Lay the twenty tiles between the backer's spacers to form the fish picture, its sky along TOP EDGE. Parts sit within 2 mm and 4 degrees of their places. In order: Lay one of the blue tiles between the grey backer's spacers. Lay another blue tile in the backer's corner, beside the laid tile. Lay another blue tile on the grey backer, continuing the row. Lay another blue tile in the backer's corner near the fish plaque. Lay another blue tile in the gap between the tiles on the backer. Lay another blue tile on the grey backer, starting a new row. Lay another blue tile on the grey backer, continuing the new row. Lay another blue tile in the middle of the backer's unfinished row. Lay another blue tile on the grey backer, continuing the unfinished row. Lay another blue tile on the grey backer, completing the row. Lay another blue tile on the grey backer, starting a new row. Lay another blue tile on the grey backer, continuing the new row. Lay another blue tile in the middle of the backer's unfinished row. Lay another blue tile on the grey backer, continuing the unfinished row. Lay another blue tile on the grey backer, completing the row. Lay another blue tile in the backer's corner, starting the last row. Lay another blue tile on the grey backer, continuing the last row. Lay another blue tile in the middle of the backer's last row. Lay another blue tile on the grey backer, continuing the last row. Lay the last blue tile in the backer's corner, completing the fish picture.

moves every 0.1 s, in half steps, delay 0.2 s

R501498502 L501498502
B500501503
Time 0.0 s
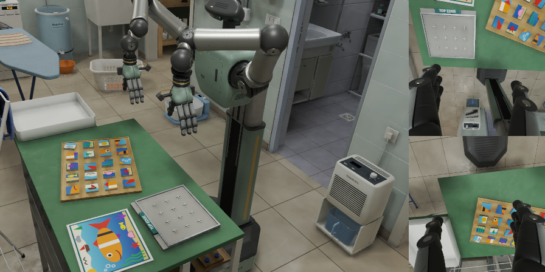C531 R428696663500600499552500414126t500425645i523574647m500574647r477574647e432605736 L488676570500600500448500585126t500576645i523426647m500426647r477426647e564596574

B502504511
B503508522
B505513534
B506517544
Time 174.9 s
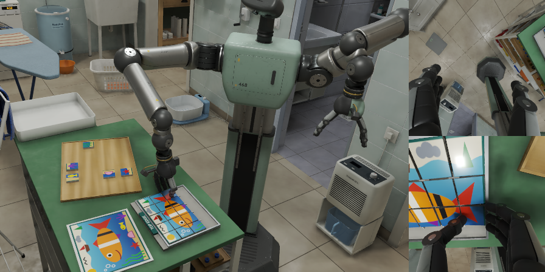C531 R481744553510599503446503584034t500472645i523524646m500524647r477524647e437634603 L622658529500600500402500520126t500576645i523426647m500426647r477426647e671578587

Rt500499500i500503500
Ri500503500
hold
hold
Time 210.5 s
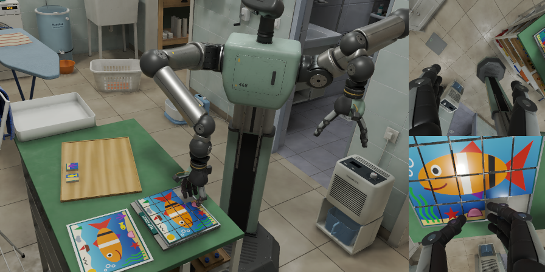C531 R507740538497600503446496584039t500471645i523527647m500527647r477528647e464626578 L622658529500600500402500520126t500576645i523426647m500426647r477426647e671579588

hold
R482486507500514500500
R460476512498532499500
R431476520498554499500
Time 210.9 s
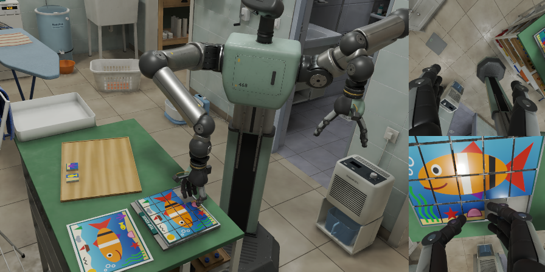C531 R506740539497600503446496584039t500471645i523527647m500527647r477528647e463627578 L622658529500600500402500520126t500576645i523426647m500426647r477426647e671579588

R408482525496572499500
R391490530496584499500
R383496534496590499500
R380500534496594502500e435512578
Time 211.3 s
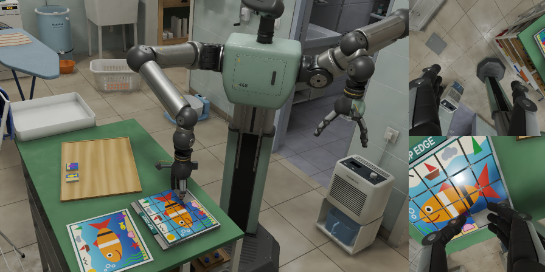C531 R490736543499600501488499599039t500471645i523527647m500527647r477528647e451626588 L622658529500600500402500520126t500576645i523426647m500426647r477426647e671579588

R382500533498596503500e447512573
R383498531496594505500e454512573
R384498532496594505500
R384498532496594505500
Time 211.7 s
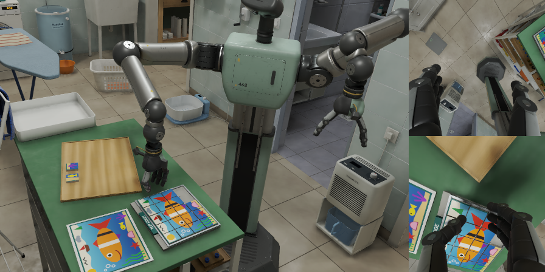C531 R467736548499600499549501587039t500471645i523527647m500527647r477528647e435629606 L621658529500600500402500520126t500576645i523426647m500426647r477426647e671579587

R383496531498594506500
R382500533501596506500
R384498529501594506500e489508527
R384498529500594507500e494502518
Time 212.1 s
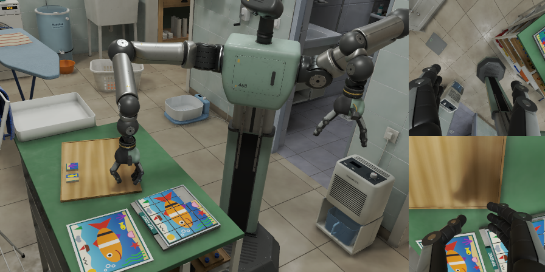C531 R437735556495600499597505524039t500471645i523527647m500527647r477528647e428633621 L621658530500600499402500520126t500576645i523426647m500426647r477426647e670579588

R386498531500594507500
R384502532502594507500
R383508531504594505500
R394514527502586504500
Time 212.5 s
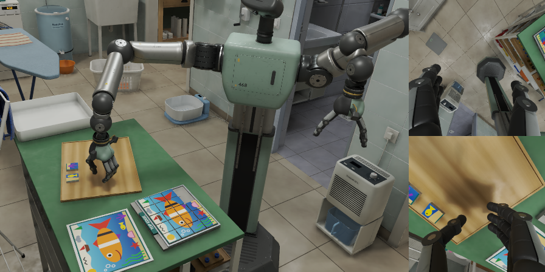C531 R415736562493600503593507463039t500471645i523527647m500527647r477528647e426634627 L621658529500600500402500520126t500576645i523426647m500426647r477426647e671579587

R405520525502576504500
R430518519502558504500
R452514513502540504500
R474508508500522503500
